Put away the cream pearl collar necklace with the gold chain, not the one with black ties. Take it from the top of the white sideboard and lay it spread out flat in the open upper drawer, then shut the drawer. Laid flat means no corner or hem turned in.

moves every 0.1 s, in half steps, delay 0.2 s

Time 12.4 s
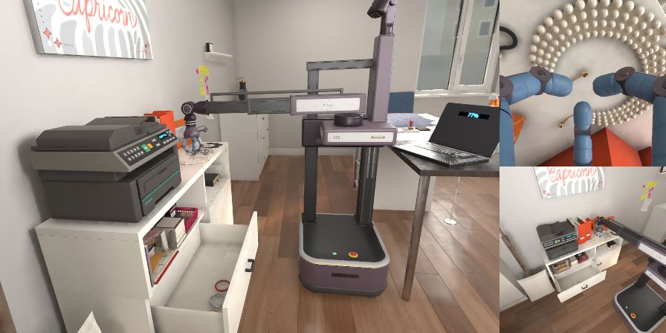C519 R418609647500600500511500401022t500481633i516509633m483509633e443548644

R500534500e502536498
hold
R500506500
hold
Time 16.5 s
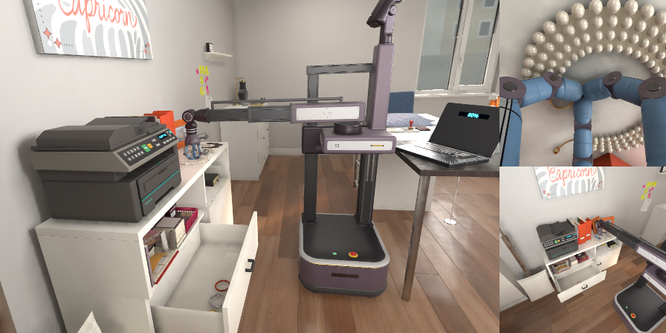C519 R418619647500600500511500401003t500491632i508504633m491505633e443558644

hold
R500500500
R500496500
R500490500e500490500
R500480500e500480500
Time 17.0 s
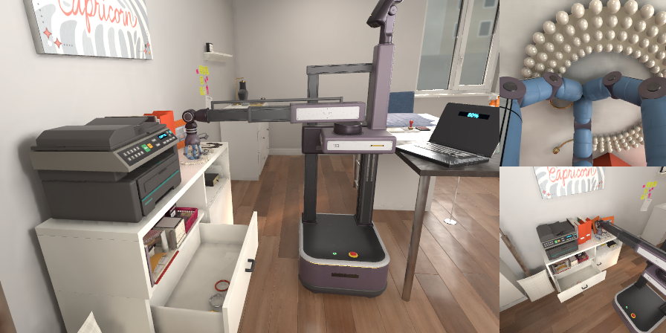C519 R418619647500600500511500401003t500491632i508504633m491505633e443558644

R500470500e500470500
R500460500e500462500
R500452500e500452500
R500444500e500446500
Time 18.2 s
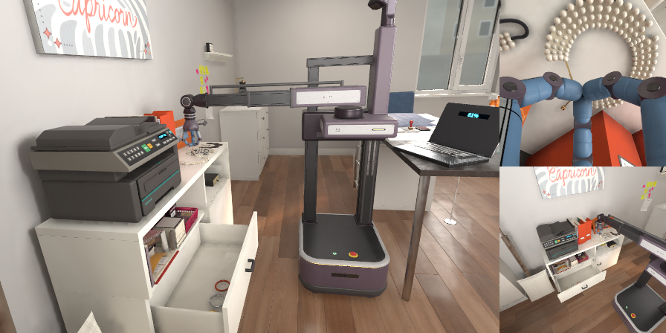C519 R418598647500600500511500401003t500491633i508504633m491505633e443538644

R500424500e500436500
R500424500e500436500
R500424500e500436500
R500422500e500436500
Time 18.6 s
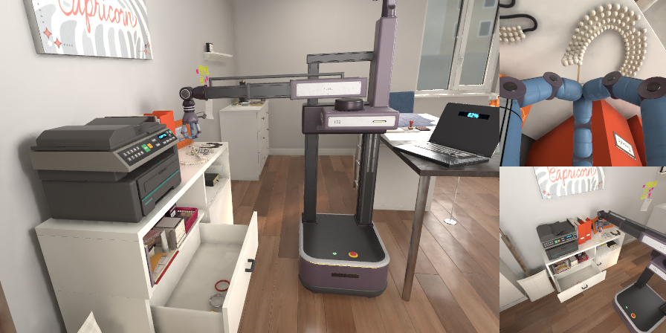C519 R418588647500600500511500401003t500491633i508504633m491505633e443528644

R500422500e502436500
R500422500e502436500
R500420500e502436500
R500424500e502436500
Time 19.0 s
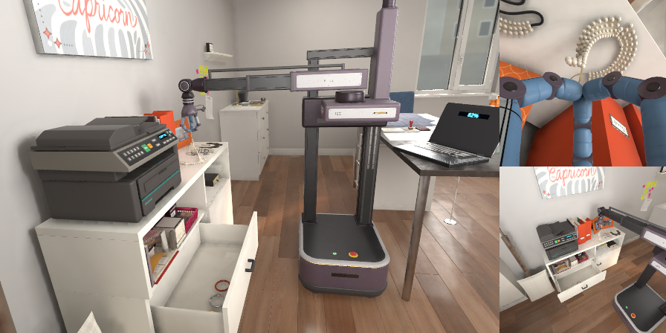C519 R418578647500600500511500401003t500491633i508504633m491505633e443518644

R500422500e502436500
R500422500e502436500
R500422500e502436500
R500422500e502436500
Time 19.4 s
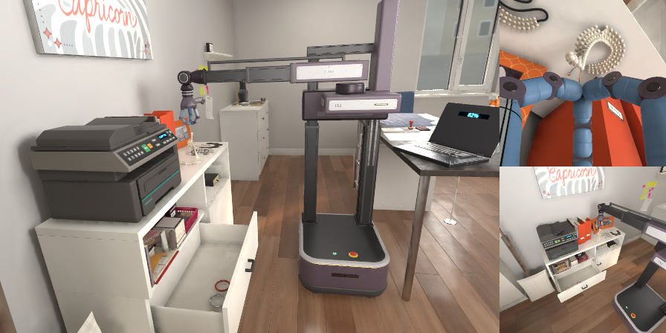C519 R418568647500600500511500401003t500491633i508504633m491505633e443508644

R502422500e502436500
R502424500e502436498
R500422500e502436498
R500424500e500436500
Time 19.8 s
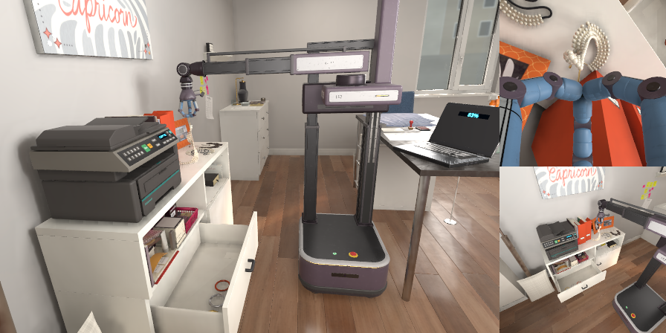C519 R418558647500600500511500401003t500491633i508504633m491505633e443498644

R500424500e500436500
R500424500e500436500
R500422500e500436500
R500422500e500436498
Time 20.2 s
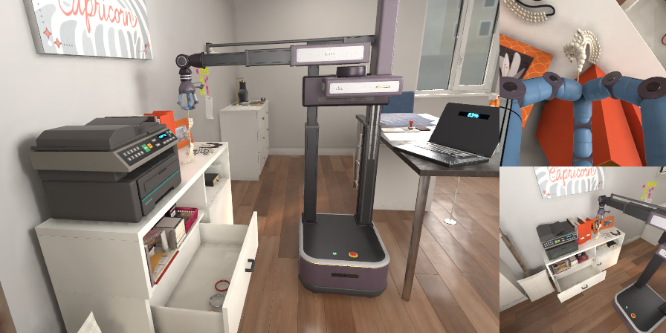C519 R418548647500600500511500401003t500491633i508504633m491505633e443488644

R500424500e500436498
R500422500e500436498
R500424500e500436498
R500428500e500436498
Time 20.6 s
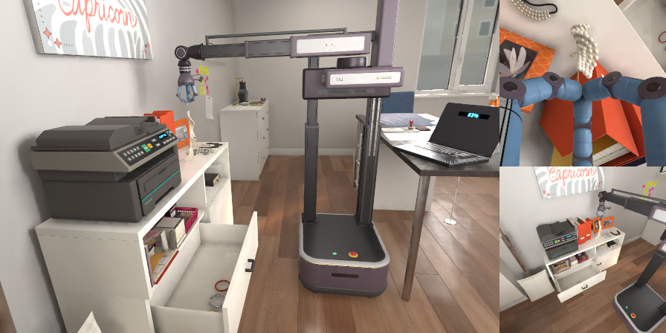C519 R418538647500600500511500401003t500491633i508504633m491505633e443478644

R500436500e502436498
R500444500e502446500
R500458500e502458500
R500472500e502472500
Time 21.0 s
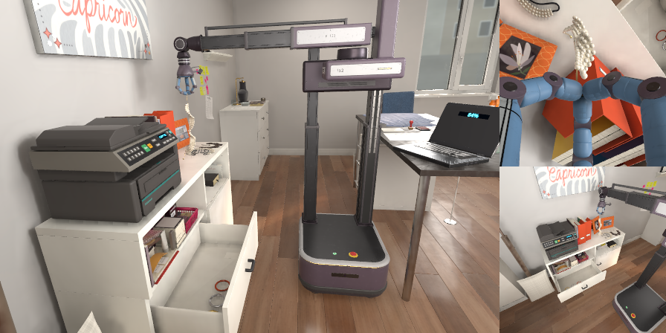C519 R418529647500600500511500401003t500491633i508504633m491505633e443468644

R500484500
hold
hold
hold
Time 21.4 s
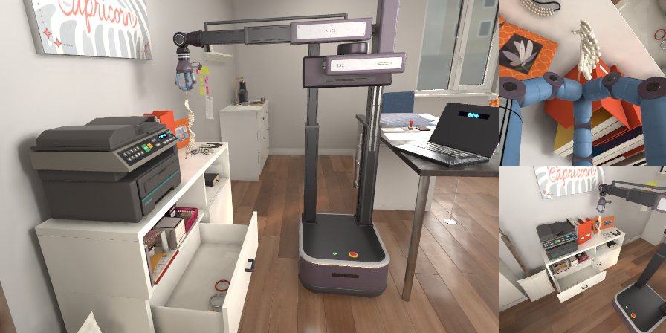C519 R418523647500600500511500401003t500491633i508504633m491505633e442462644

hold
hold
hold
Rt500506496i492496494m509495493
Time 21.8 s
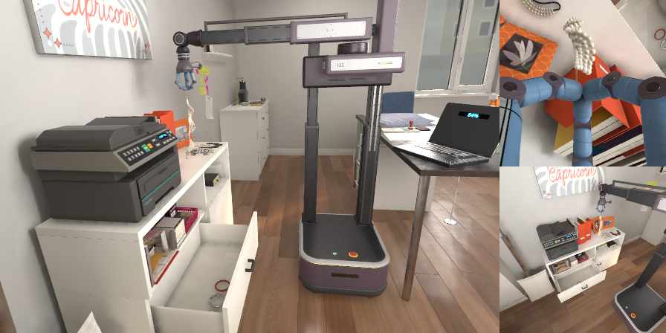C519 R418523647500600500511500401003t500491633i508504633m491505633e442462645

hold
hold
hold
hold
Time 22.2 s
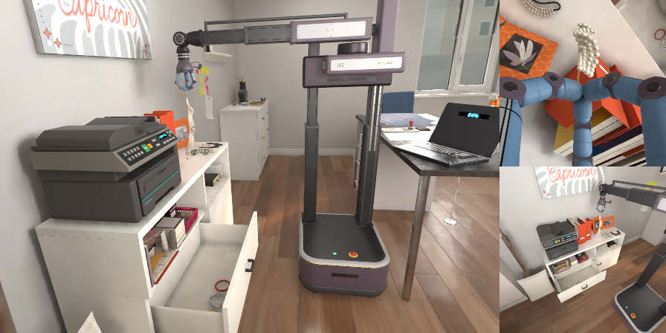C519 R418523647500600500511500401003t500491633i508504633m491505633e442462645

hold
hold
hold
hold
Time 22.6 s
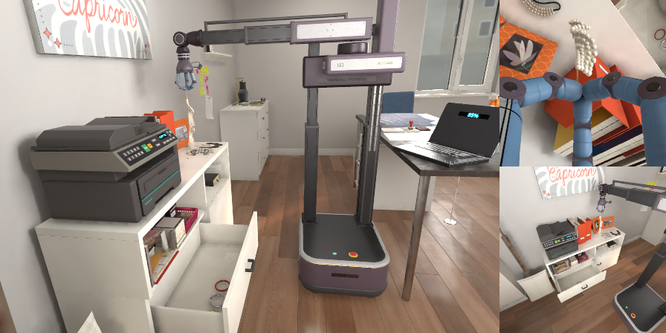C519 R418523647500600500511500401003t500491633i508504633m491505633e442462644

hold
hold
hold
hold
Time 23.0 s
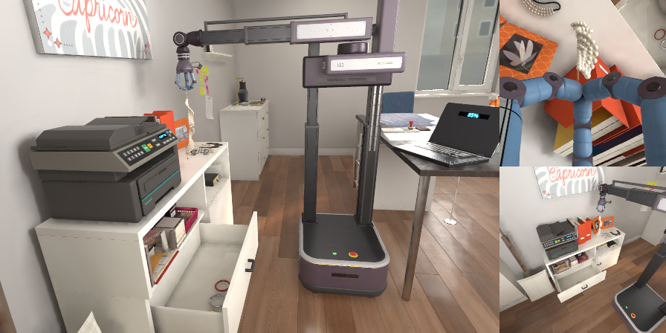C519 R418523647500600500511500401003t500491633i508504633m491505633e442462644

hold
hold
hold
hold
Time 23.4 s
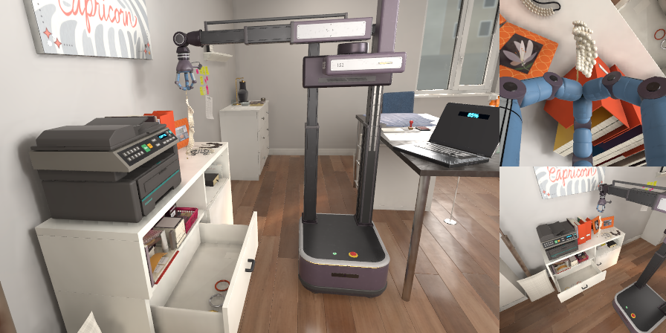C519 R418523647500600500511500401003t500491633i508504633m491505633e442462645

hold
hold
hold
hold
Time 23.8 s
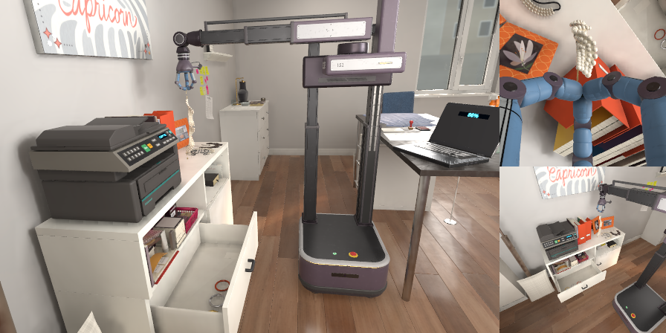C519 R418523647500600500511500401003t500491633i508504633m491505633e442462644

hold
hold
hold
hold
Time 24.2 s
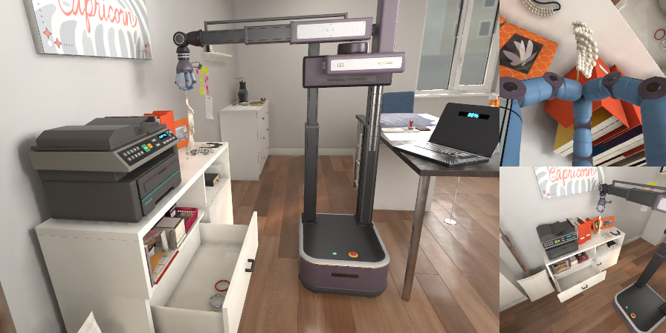C519 R418523647500600500511500401003t500491633i508504633m491505633e442462644

hold
R502500496
R502500494498500500500
R504500488494498502500
R506500482490496502500
R509498474486494504500
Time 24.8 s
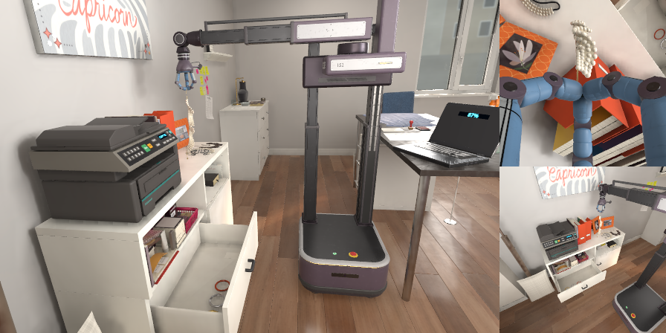C519 R418523646500600499511499401003t500491633i508504633m491505633e443462644

R513498466482492504500
R515496458476490505500
R519492450472488507500
R523488445468486509500
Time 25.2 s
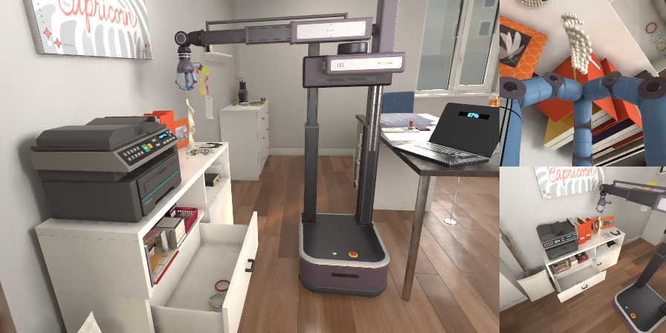C519 R419523642499600492514492401003t500491633i508504633m491505633e444462645

R528484437464484509500
R534478433462482511500
R536472429458482513500
R540466429458482515500
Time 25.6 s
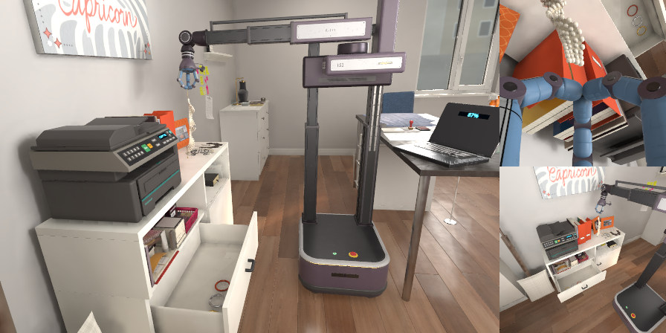C519 R422521633495597475522477405003t500491633i508504633m491505633e449462645

R544460429458482515500
R546456429458482517500
R550450431456484517500
R552446433456484519500
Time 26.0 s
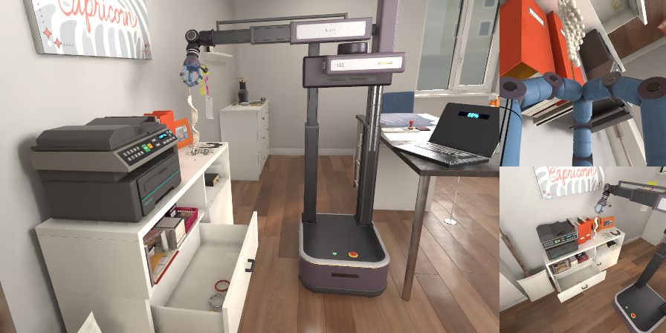C519 R428516621492588454533459415003t500491633i508504633m491505633e457462647

R556442433458484519500
R558438435457486521500
R560434435457486521500
R562430438457488523500
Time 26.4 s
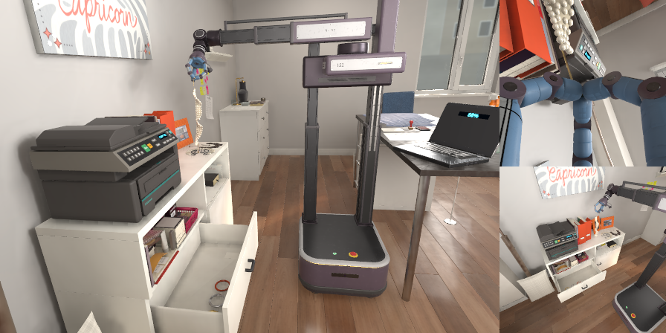C519 R436508610488575435545445429003t500491633i508504633m491505633e467462647

R566426440457488523500
R568422440457488523500
R571420442457490525500
R573416442457490525500
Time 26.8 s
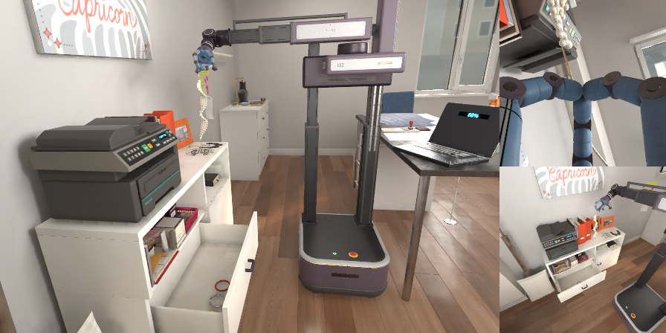C519 R445497600485557419556438446003t500491633i508504633m491505633e478462646

R575414444457492525500
R575414446459492525500
R575416450461494523500
R571422454463496523500
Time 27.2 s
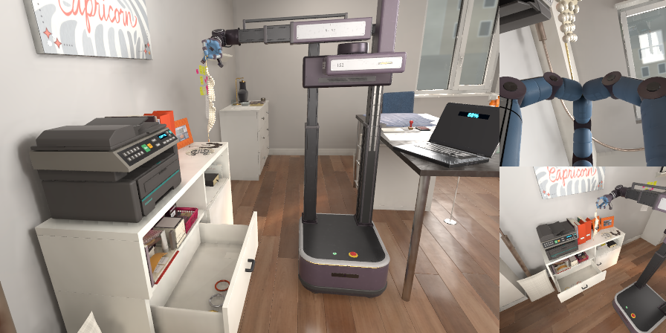C519 R456484591483536408567436463003t500491633i508504633m491505633e490462644

R567428460467498521500
R559438465472498517500
R553446471476498515500
R543454475480498513500
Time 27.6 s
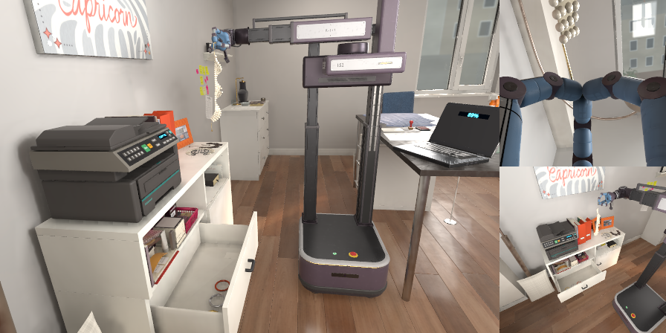C519 R467472583482516403576439476003t500491633i508504633m491505633e502462641

R534462481484498510500
R524472487488500508500
R516482490492500506500
R510490494
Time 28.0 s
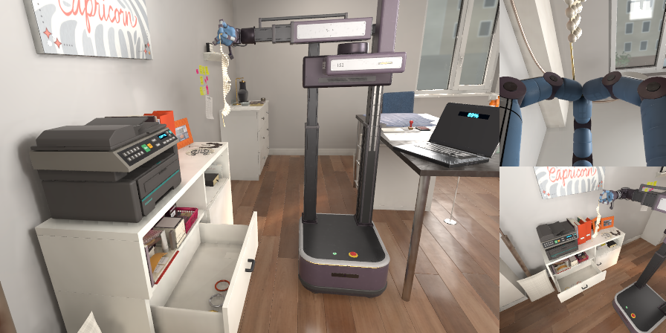C519 R474465579482504402580442483003t500491633i508504633m491505633e509462638

hold
R502498500498500500500
hold
hold
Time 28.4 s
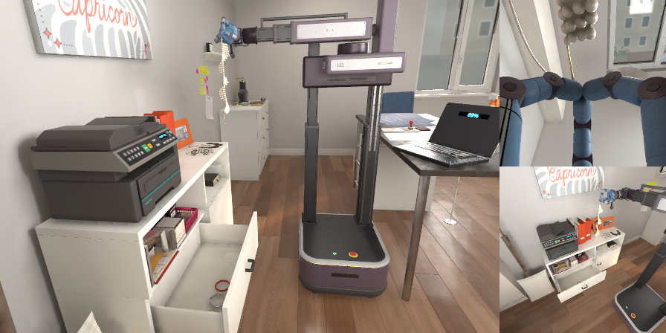C519 R475463579482502402581443484003t500491633i508504633m491505633e511462637

R500500500
hold
hold
hold
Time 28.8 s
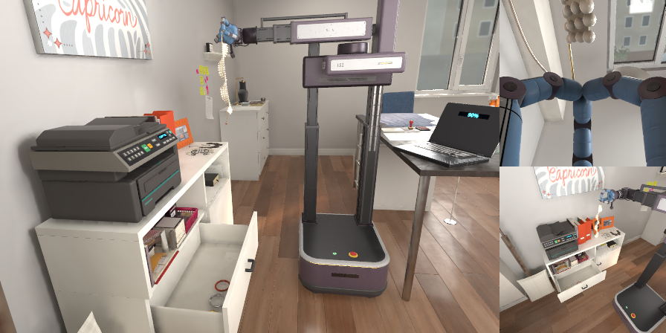C519 R475463579482501402581443485003t500491633i508504633m491505633e511462637

hold
hold
hold
hold
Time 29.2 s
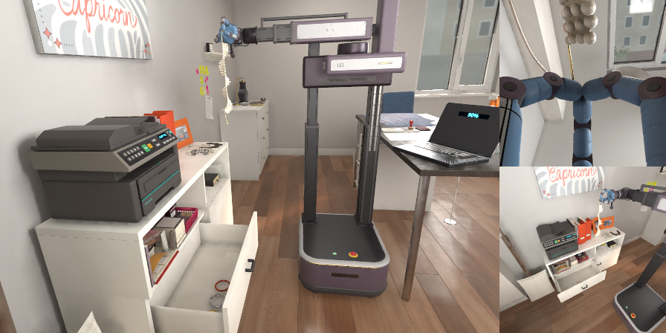C519 R475463579482501402581443485003t500491633i508504633m491505633e511462637

hold
hold
hold
hold
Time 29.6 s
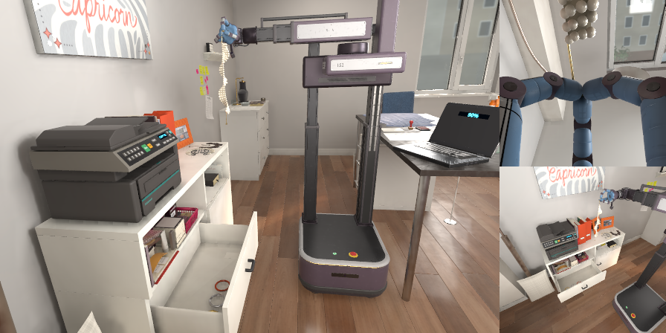C519 R475463579482501402581443485003t500491633i508504633m491505633e511462637

hold
hold
hold
hold
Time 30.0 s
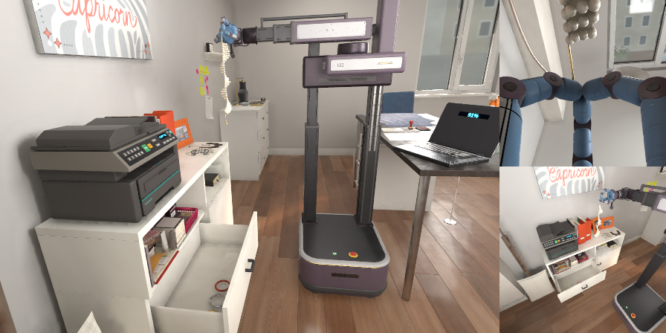C519 R475463579482501402581443485003t500491633i508504633m491505633e511462637

hold
hold
hold
hold
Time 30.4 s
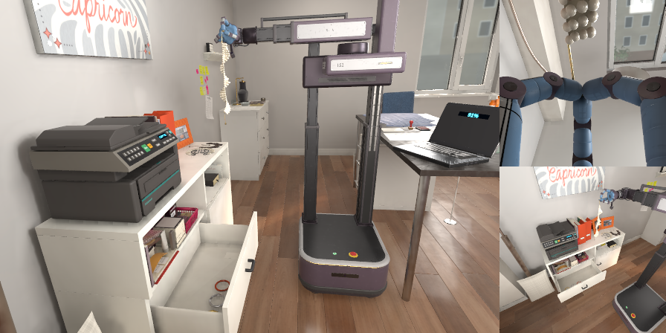C519 R475463579482501402581443485003t500491633i508504633m491505633e511462637

hold
hold
hold
hold
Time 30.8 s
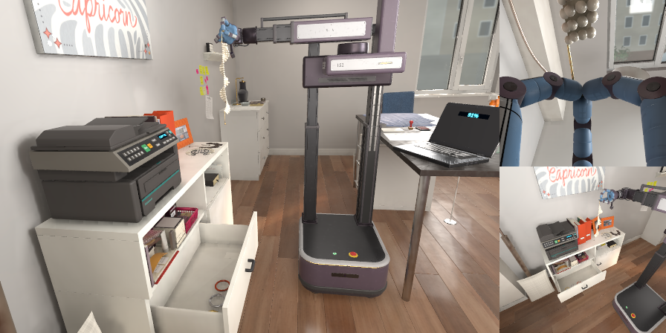C519 R475463579482501402581443485003t500491633i508504633m491505633e511462637

hold
hold
hold
hold
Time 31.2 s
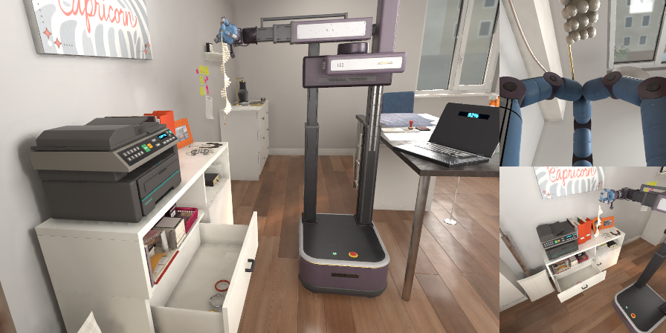C519 R475463579482501402581443485003t500491633i508504633m491505633e511462637

hold
hold
hold
hold
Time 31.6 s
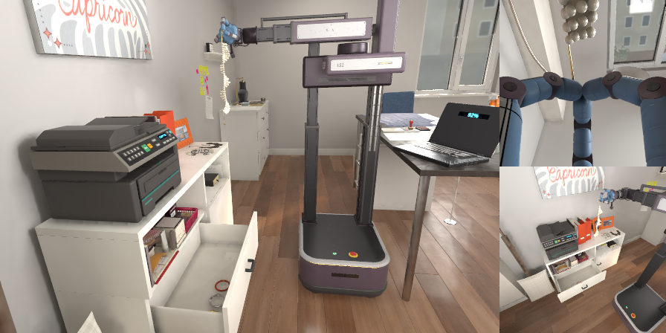C519 R475463579482501402581443485003t500491633i508504633m491505633e511462637

hold
R500502500
R500508500
R500516500e500516500
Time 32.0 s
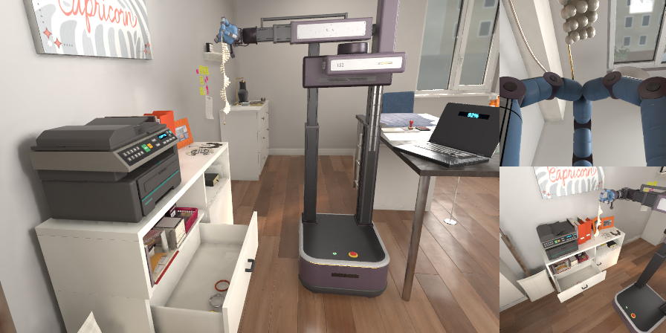C519 R475463579482501402581443485003t500491633i508504633m491505633e511462637

R500524500e500524500
R500534500e500534500
R500544500e500544500
R500554500e500552500
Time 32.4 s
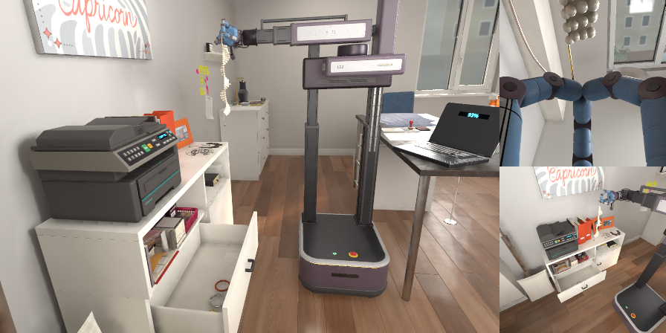C519 R475465579482501402581443485003t500491633i508504633m491505633e511464637

R500564500e500558500
R500572500e500562500
R500576500e500562500
R500576500e500564500
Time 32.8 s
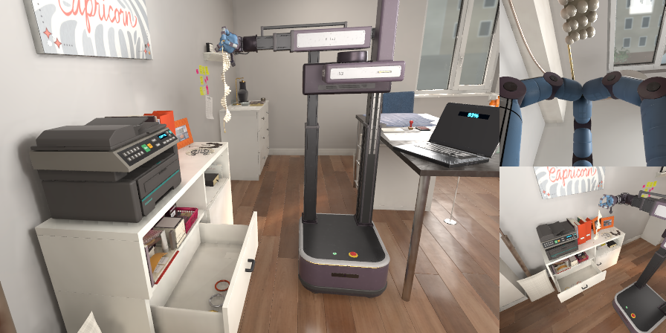C519 R475473579482501402581443485003t500491633i508504633m491505633e511471637

R500574500e500564500
R500570500e500564500
R500570500e500564500
R500568498e500564500
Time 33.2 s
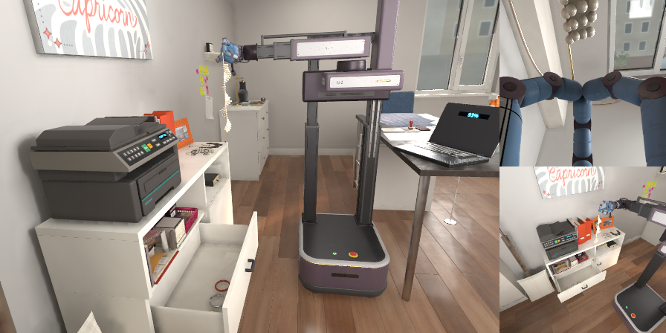C519 R475484579482503402581443484003t500491633i508504633m491505633e511481637

R500568498e500564500
R502568500e500564500
R502570500e500564500
R500570500e500564500
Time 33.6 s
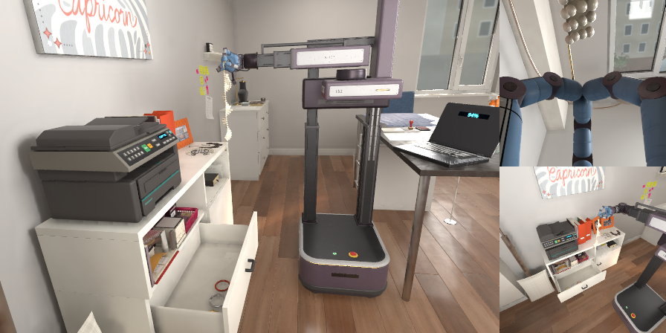C519 R475494579482503402581443484003t500491633i508504633m491505633e511491637

R500570500e500564500
R500568500e500564500
R500568500e500564500
R500568500e500564500
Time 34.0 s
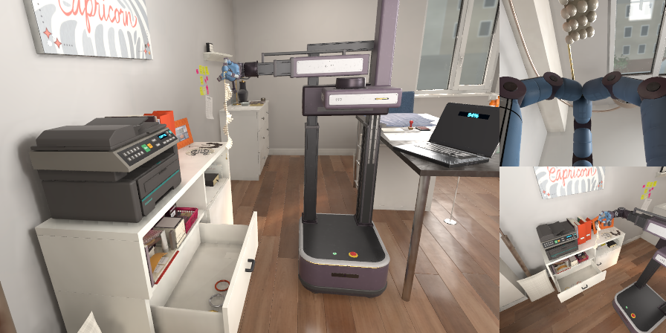C519 R475504579482503402581443484003t500491633i508504633m491505633e511501637

R500570500e500564500
R500570500e500564500
R500570500e500564500
R500568500e500564500
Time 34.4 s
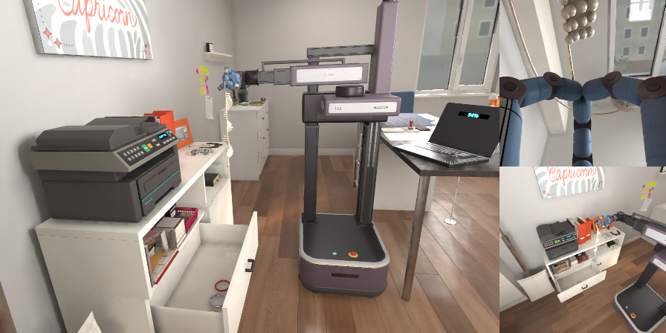C519 R475514579482503402581443484003t500491633i508504633m491505633e511511637

R500568500e500564500
R500570500e500564500
R500568500e500564500
R500568500e500564500
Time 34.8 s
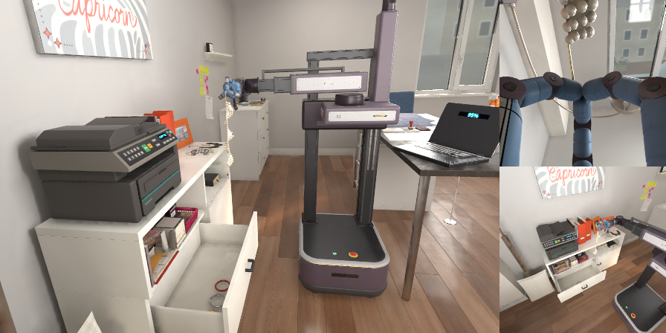C519 R475523579482503402581443484003t500491633i508504633m491505633e511521637

R500570500e500564500
R500568500e500564500
R500568500e500564500
R500568500e500564500
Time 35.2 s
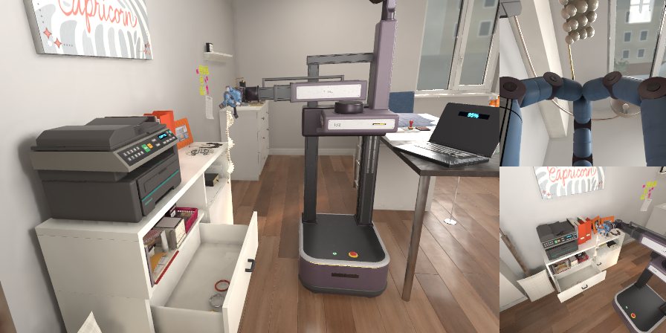C519 R475534579482503402581443484003t500491633i508504633m491505633e511531637

R500568500e500564500
R500566500e500564500
R500560500e500564500
R500552500e500558500
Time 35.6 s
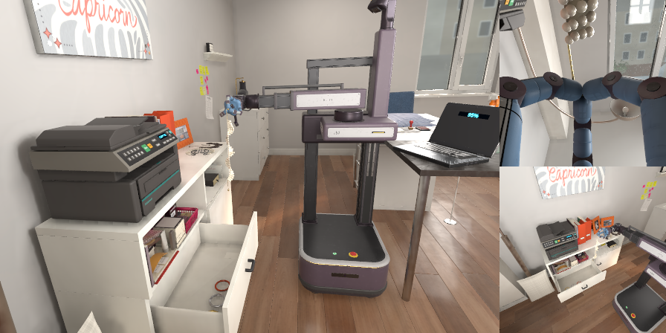C519 R475544579482503402581443484003t500491633i508504633m491505633e511541637

R500542500e500548500
R500532500e500534500
R500520500
hold
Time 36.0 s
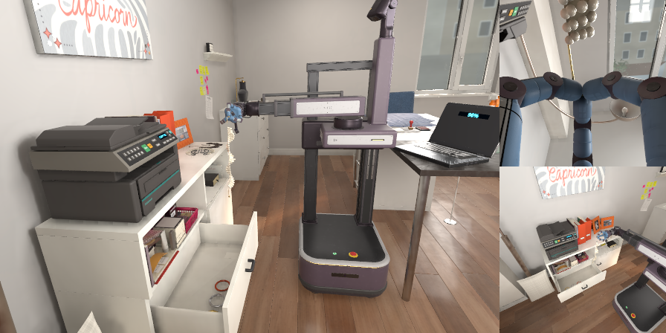C519 R475552579482501402581443485003t500491633i508504633m491505633e511550637

hold
hold
hold
hold
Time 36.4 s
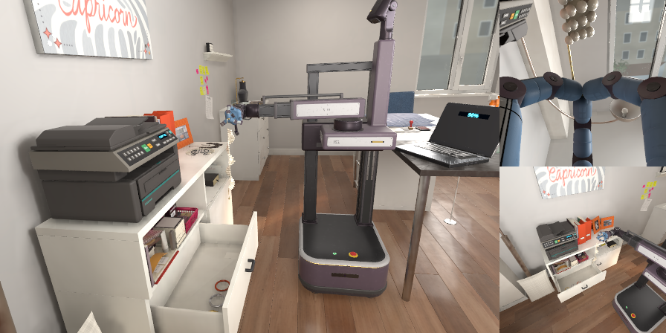C519 R475554579482501402581443485003t500491633i508504633m491505633e511553637

hold
hold
hold
hold
